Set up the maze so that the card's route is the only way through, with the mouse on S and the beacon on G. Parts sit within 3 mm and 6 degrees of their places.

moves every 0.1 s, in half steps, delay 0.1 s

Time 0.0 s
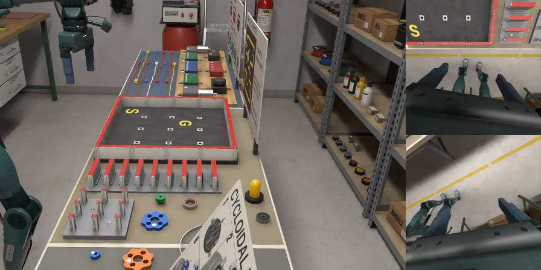C527 R349576383500600500481500402110e275517395 L418586520500600499480500402110e405537593

hold
B502501501
B506505503
B511511507
B516517511
B521522513
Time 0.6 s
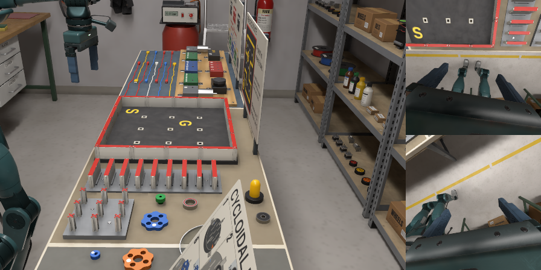C527 R357576387500600500483500402110e282517398 L423586525500600500482500402110e409537598

B526526516
B530530518
B532532520
B534534521
B536536523
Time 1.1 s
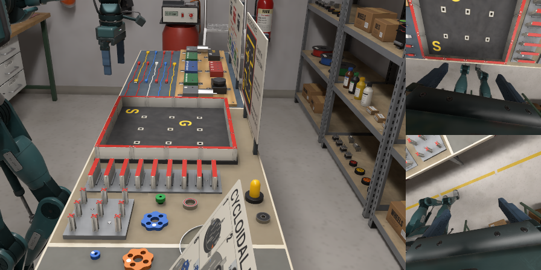C527 R385576404500600500490500401110e310517410 L442586547500600499489500401110e422537619

B537537523
B536536522
B534535521
B532532520
B529529519
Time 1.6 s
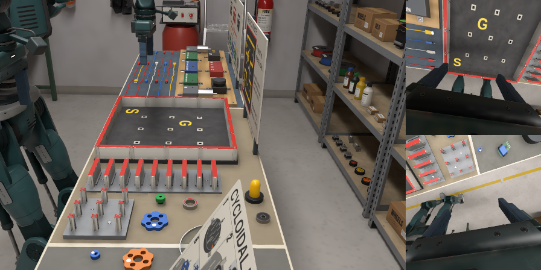C527 R418576427500600500498500400110e342517427 L462586574500600499497499400110e436537644

B526526517
B522522514
B517517511
B512512507
B507507504
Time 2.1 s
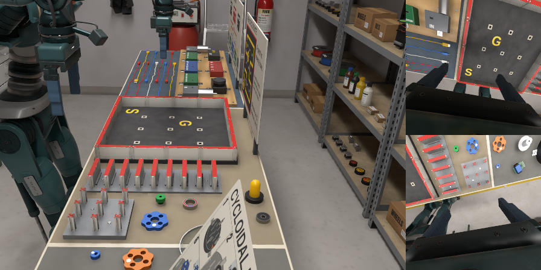C527 R436576442500600500503500400110e360517437 L472587590500600499502499400110e443537659

hold
hold
hold
hold
hold
